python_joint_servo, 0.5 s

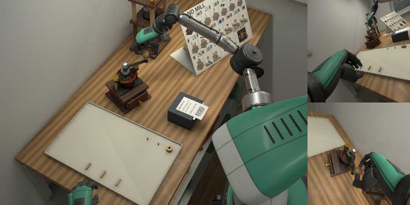R joints 129 78 -92 80 95 -80 -8, 546 -490 1067, -2 -2 -100, 98 17 -2, 15, tips 17 26 107, 18 66 108, 6 45 63, -10 42 56, -22 42 51. L joints 67 48 -43 94 115 -57 -35, 564 85 968, 1 -55 -83, -41 76 -51, 16, tips 15 -32 124, 21 -62 125, 4 -62 125, -13 -63 122, -28 -65 109. Torso joints 173. Base. Camera 256 473 2004, 16 -61 -78, -97 -25 -1
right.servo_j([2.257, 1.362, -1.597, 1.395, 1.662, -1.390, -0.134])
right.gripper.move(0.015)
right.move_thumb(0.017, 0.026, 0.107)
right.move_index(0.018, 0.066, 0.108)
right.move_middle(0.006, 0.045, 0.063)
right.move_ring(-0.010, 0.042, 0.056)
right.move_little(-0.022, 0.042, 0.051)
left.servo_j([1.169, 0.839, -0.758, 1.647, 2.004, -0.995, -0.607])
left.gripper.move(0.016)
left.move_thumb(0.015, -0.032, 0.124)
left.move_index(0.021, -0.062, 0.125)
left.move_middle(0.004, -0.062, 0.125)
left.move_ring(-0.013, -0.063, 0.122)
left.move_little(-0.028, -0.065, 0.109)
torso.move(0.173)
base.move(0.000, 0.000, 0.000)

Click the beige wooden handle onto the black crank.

right.servo_j([2.244, 1.372, -1.600, 1.405, 1.662, -1.373, -0.134])
right.gripper.move(0.000)
right.move_thumb(0.017, 0.030, 0.105)
right.move_index(0.019, 0.060, 0.105)
right.move_ring(-0.010, 0.041, 0.057)
left.servo_j([1.169, 0.838, -0.758, 1.645, 2.003, -0.995, -0.608])
left.move_thumb(0.015, -0.031, 0.124)
left.move_middle(0.004, -0.063, 0.125)
left.move_little(-0.028, -0.064, 0.109)
